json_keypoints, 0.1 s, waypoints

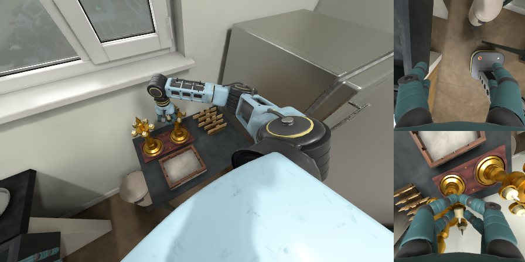R 526 -240 240, 7 -5 -100, 60 80 0, 0, tips 19 -9 128, 19 6 127, -19 14 130, -19 -16 131. L 338 393 210, 0 0 -100, 0 -100 0, 112, tips 19 66 131, 19 -66 131, -19 -66 131, -19 66 131. Base. Head -43 55. Camera 106 -48 764, 42 -39 -82, -68 -73 0
{"right": {"points": [517.9, -233.7, 359.1, 520.4, -248.1, 239.6, 532.3, -232.0, 239.6], "thumb": [18.6, -8.5, 128.5], "index": [18.6, 5.5, 127.3], "middle": [-18.6, 14.3, 130.3], "ring": [-18.6, -16.0, 130.6]}, "left": {"points": [338.8, 393.7, 329.7, 338.5, 327.6, 209.8, 338.5, 459.3, 209.6], "thumb": [18.6, 66.1, 131.0], "index": [18.6, -66.2, 131.0], "middle": [-18.6, -66.2, 131.0], "ring": [-18.6, 66.2, 131.0]}, "base": [0.0, 0.0, 0.000], "head": [-0.748, 0.957]}

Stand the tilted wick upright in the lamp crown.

{"right": {"points": [514.3, -231.1, 366.2, 520.4, -247.7, 247.0, 532.4, -231.7, 247.1], "thumb": [18.6, -8.5, 127.5], "index": [18.6, 3.6, 126.5], "middle": [-18.6, 4.3, 126.3], "ring": [-18.6, -6.0, 126.6]}, "left": {"points": [338.3, 392.9, 330.0, 338.1, 327.0, 210.1, 338.1, 458.7, 210.0]}, "base": [0.1, 0.7, 0.001], "head": [-0.743, 0.959]}
